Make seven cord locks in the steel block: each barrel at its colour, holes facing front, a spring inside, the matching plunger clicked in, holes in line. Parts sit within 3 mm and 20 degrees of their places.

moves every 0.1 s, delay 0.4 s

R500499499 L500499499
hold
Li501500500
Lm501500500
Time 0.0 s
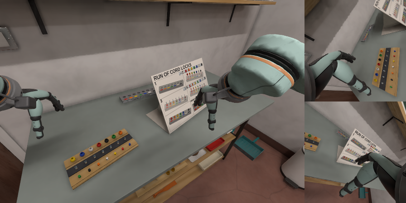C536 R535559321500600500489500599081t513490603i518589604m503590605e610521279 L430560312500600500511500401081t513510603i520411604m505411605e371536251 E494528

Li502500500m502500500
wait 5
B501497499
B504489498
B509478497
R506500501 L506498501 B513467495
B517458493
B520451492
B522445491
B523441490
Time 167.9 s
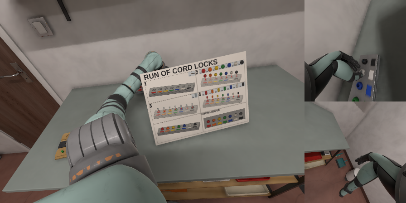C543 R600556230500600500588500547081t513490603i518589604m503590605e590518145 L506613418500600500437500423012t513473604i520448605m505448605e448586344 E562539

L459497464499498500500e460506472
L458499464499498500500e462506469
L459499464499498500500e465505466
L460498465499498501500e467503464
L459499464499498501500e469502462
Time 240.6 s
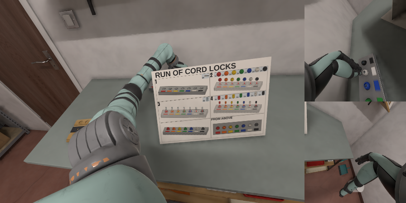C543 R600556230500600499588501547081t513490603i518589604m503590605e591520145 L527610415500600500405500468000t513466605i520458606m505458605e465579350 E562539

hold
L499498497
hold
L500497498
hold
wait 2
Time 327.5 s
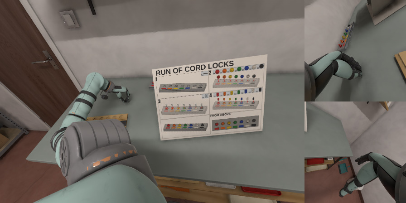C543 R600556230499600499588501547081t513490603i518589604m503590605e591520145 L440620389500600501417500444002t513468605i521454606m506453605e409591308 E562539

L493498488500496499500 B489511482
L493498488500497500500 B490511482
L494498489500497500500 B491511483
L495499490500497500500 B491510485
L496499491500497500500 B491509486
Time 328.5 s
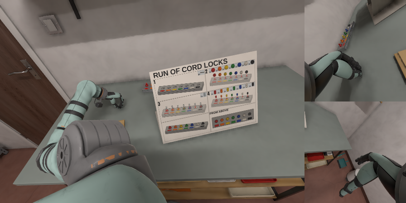C543 R601556231499600499588501547081t513490603i518589604m503590605e591520145 L434621378500600500425500434002t513468605i521454606m506453605e405592294 E562539

L499499497 B497502496
hold
hold
hold
L500498499
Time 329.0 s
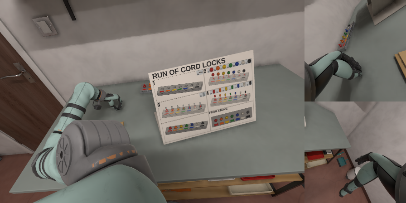C543 R601556231499600499588501547081t513490603i518589604m503590605e592520146 L433620375500600500427500432002t513468605i521454606m506453605e404592291 E562539

hold
hold
hold
hold
hold
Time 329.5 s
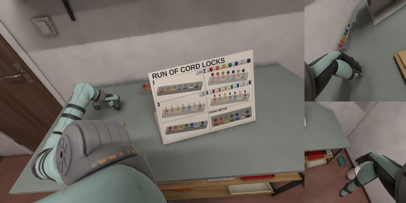C543 R601556231499600499588501547081t513490603i518589604m503590605e592520146 L433620375500600500427500431002t513468605i521454606m506453605e404592291 E562539

L500491499
L501483500
L507476503
L516472507500501500500
L529477513
L542485519500501500500e509496533
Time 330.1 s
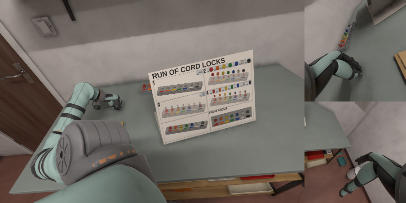C543 R601556231499600499588501547081t513490603i518589604m503590605e592520146 L433619375500600500427500431002t513468605i521454606m506453605e404592291 E562539

L547493523
L548497524500502499500
L549498523
L549498522501501500500e525501536
L548497522501501500500e529502535
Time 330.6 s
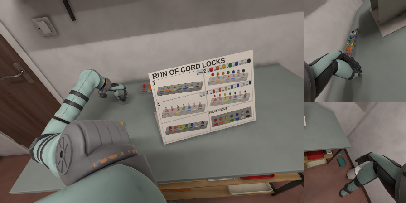C543 R601556231500600499588501547081t513490603i518589604m503590605e592520146 L446608381500600500426500432002t513468605i521454606m506453605e403585303 E562539

L548497522501501499500
L548498523501502499500
L549498523
L549498522501501500500
L548498522501501500500e543498527
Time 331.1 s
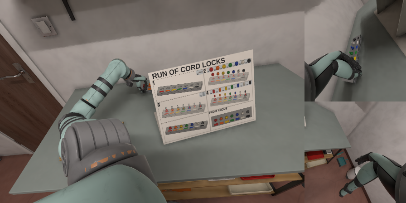C543 R600556230500600499588501547081t513490603i518589604m503590605e592520146 L472608395500600499425499434002t513468605i521454606m506453605e415584323 E562539

L548498523501501499500
L548498522501502499500
L543498519
L536499515
L524502510501501499500
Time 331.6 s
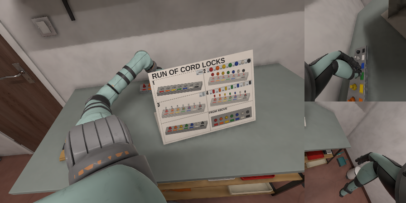C543 R600556230500600499588501547081t513490603i518589604m503590605e592520145 L499608408499600499423499436002t513468605i521454606m506453605e435581341 E562539

L513504504
L505503500501501500500
hold
hold
hold
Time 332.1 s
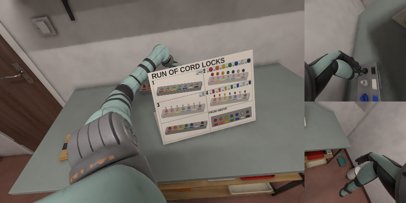C543 R600556230500600499588501547081t513490603i518589604m503590605e591520145 L520609419500600499422499438002t513468605i521454606m506453605e457579349 E562539

L500503499501500499500
L499508500
L499509500
L499508499
L500504498
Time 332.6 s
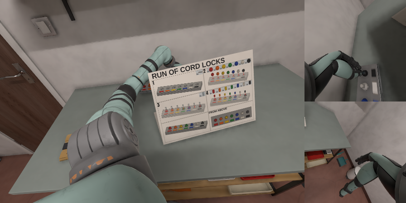C543 R600556230500600499588501547081t513490603i518589604m503590605e591520145 L521610419500600500421500438002t513468605i521454606m506453605e458579349 E562539

hold
L500498497
L500498497
hold
L500498498
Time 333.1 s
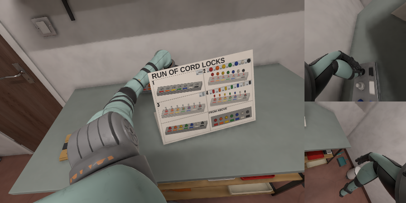C543 R600556230499600499588501547081t513490603i518589604m503590605e591520145 L521615419500600500421501438002t513468605i521454606m506453605e459581348 E562539

hold
hold
hold
hold
hold
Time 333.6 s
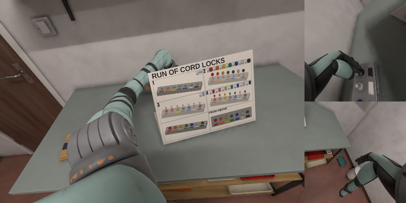C543 R600556230499600499588501547081t513490603i518589604m503590605e591520145 L521615419500600500421501438002t513468605i521454606m506453605e458582348 E562539

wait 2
Lt500499500i500501500
Lt500501500i500501500
Li500499500m500499500
Lt500502500i500498500m500498500
Lt500502500i500497500m500497500
Lt500503500i500496500m500496500
Lt500504500i500496500
hold
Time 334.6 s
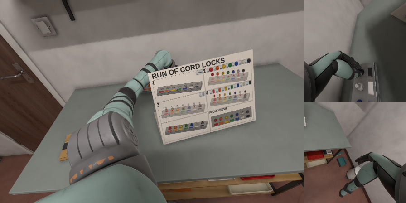C543 R600556230499600499588501547081t513490603i518589604m503590605e591520145 L521615419500600500421501438003t513469605i521454606m506453605e458582348 E562539

Li499499500
hold
L499495498t500500499
L499491498
L500486499
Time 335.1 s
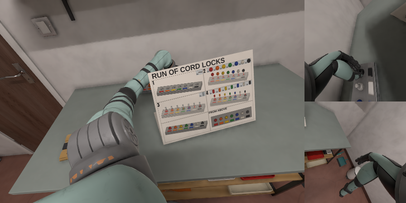C543 R600556230500600499588501547081t513490603i518589604m503590605e591520145 L521615419500600500421501438013t512474605i520448606m506448605e458582348 E562539

L500480499
L500480498
L499484498
L499489499
L499494499
